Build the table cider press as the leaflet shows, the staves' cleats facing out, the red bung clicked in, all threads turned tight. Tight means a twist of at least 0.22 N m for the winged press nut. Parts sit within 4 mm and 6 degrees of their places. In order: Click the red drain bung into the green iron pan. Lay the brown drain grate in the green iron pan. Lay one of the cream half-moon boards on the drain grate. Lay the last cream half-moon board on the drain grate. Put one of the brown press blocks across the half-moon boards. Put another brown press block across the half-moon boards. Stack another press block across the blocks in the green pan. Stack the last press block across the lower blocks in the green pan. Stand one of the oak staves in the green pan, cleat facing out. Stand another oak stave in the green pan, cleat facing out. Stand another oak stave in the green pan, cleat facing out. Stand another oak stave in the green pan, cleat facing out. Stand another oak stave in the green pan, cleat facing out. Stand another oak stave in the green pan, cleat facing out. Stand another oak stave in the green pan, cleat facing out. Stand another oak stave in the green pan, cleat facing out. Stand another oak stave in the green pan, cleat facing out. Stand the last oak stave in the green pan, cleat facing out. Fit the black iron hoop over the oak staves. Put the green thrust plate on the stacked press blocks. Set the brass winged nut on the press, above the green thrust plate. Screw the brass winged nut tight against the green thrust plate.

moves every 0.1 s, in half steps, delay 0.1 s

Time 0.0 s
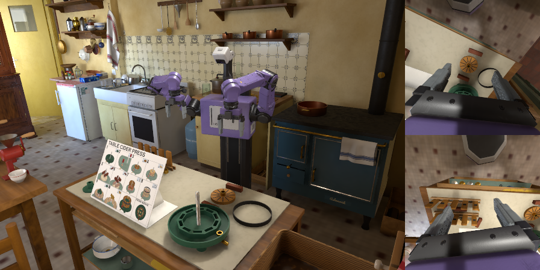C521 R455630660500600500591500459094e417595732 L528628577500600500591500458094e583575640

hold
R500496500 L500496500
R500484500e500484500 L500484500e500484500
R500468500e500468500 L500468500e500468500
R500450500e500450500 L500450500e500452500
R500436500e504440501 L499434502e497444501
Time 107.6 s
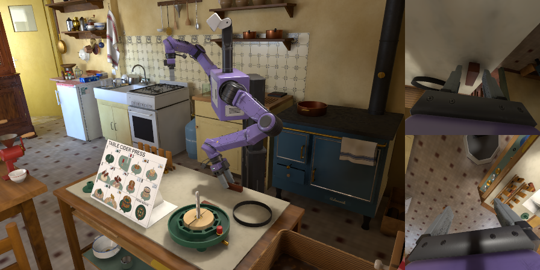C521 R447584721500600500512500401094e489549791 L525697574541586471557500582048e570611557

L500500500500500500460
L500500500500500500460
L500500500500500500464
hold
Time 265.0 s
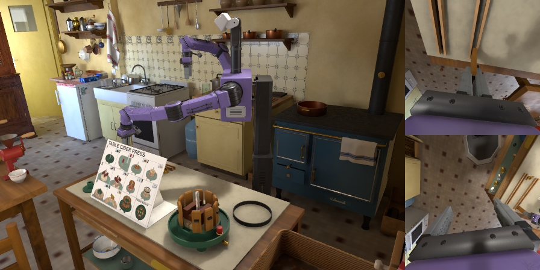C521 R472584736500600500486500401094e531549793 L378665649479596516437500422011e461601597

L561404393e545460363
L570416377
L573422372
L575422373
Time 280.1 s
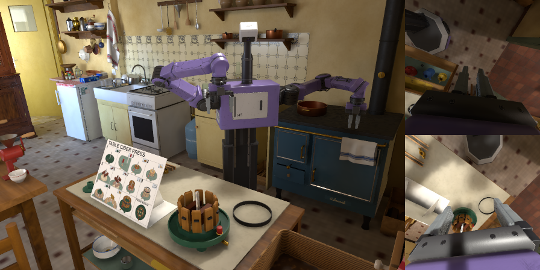C521 R515600574500600500599500510094e445563617 L693640615500600500590500457022e682594698

R500556500e500556500 L500554500e500556500
R500554500e500556500 L500554500e500556500
R500556500e500556500 L500556500e500556500
R500556500e500556500 L500556500e500556500
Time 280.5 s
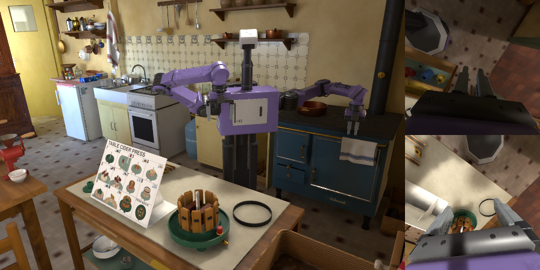C521 R515609574500600500599500510094e445572617 L693649615500600500590500457022e682603697

R500554500e500556500 L500554500e500556500
R500548500e502554501 L500548500e500556500
R500536500e503546503 L500536500e500548500
R500522500 L499522502
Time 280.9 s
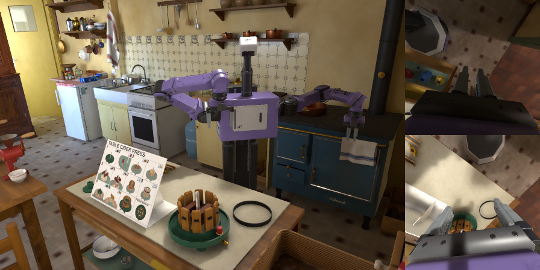C521 R515619574500600500599500510094e445583617 L693659615500600500590500457022e682613697

hold
hold
L500502500
hold
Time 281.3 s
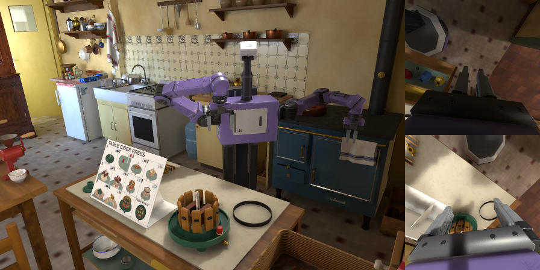C521 R515621574500600500599500510094e446585617 L693660615500600500590500457022e682615698

hold
R513528485500484500500
R528556469500466500500
R545590449500448500500
R556612436500436500460e533544416
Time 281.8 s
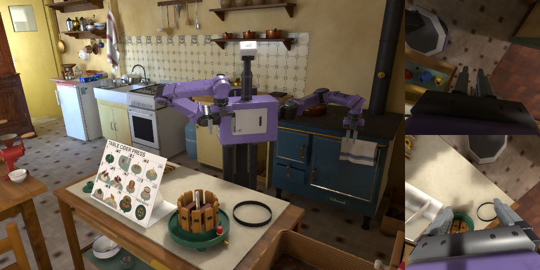C521 R518627570500600500597500524094e447586612 L693660615500600500590500457022e682615697

R562624427500428500460e539554408
R567630427500424500460e546562405
R567630427499422497470e551566411
R567632427499422497500e556572415
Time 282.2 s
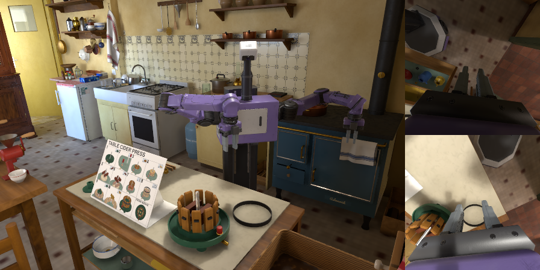C521 R528646559499600501581500559024e454595598 L693661615500600500590500457022e682615697

R567632427499422497500e560578420
R567632425498422499500e565582426
R567632425498422499500e571588432
R567628427498424499500e573590441
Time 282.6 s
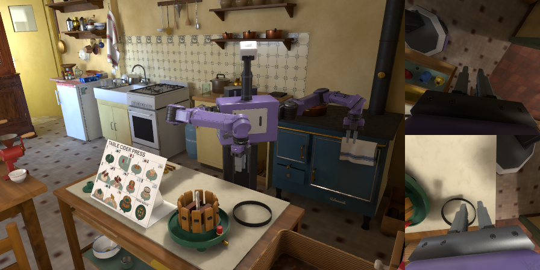C521 R539667547499600501549500587024e465607586 L693661615500600500590500457022e682615697

R560614435499432497500
R550596447499444497500
R532562466498462499500
R516534482
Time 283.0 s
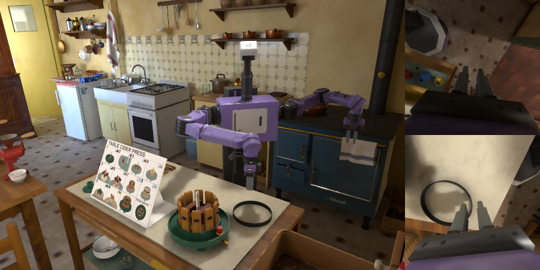C521 R547683538500600501518499598024e475618579 L693661615500600500590500457022e682615697

hold
hold
hold
hold
R501518498
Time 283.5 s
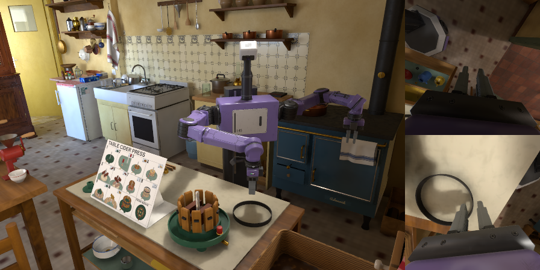C521 R548685538499600500515500599024e476619579 L693661615500600500590500457022e682615697

R502536501499500497500
R502552501e501528498
R502558501e501532498
R500558500e501534498
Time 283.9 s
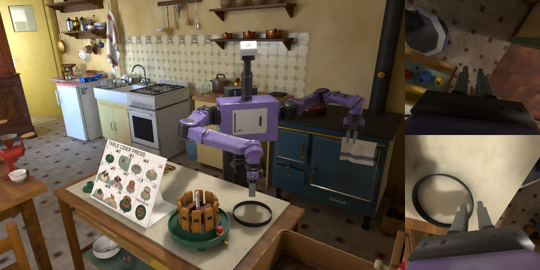C521 R548690538500600500515500599024e476622578 L693661615500600500590500457022e682615697

R500552500e505530497
R500538500
hold
R500508500
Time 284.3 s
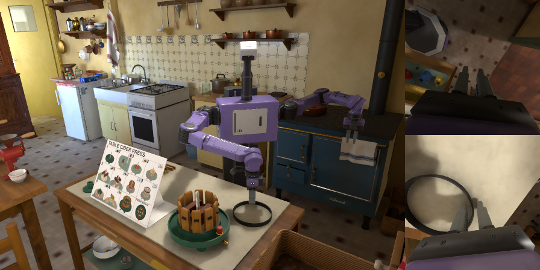C521 R548698538500600500514500599024e476626578 L693661615500600500590500457022e682615697

hold
hold
R500500500500502500476
hold
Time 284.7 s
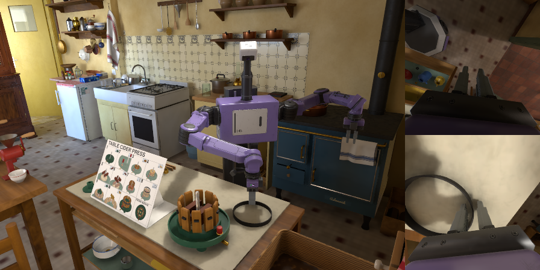C521 R548698538500600500515500599019e476626578 L693661615500600500590500457022e682615697

hold
hold
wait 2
R500464500
R500428500
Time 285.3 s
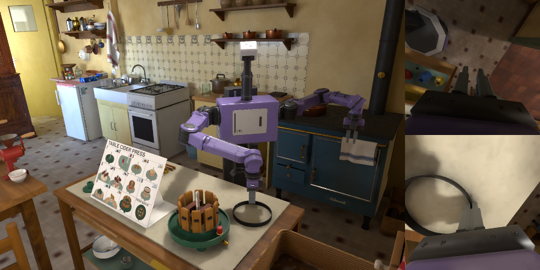C521 R548698538500600500515500599003e476626578 L693661615500600500590500457022e682615697

R500388500e492448504
R499370502e494438506
R498360499e495436509
R491358495e496432511
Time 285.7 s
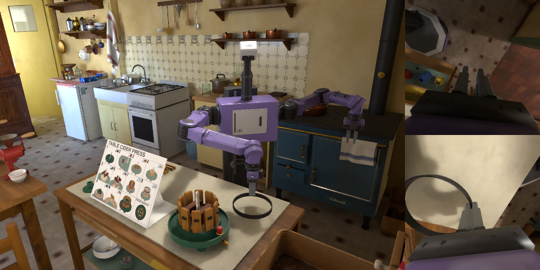C521 R548682538501600500516500599003e475617579 L693661615500600500590500457022e682615697

R466364483500502500500e485438516
R437374468499506502500e472444523
R402392451499512502500e458458527
R381406440500514500500e454470527
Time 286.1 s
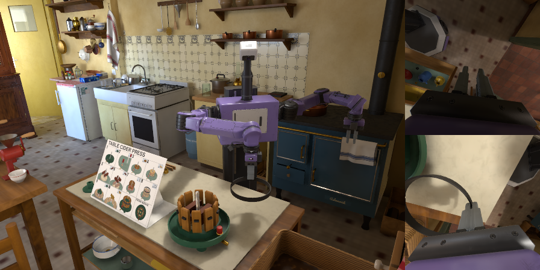C521 R543662535500600500517500599003e472608582 L693661615500600500590500457022e682615697

R366420431498516499500e454478527
R359428429498516499500e459484525
R355442428497518501500e467490519
R353456427497518501500e475496513
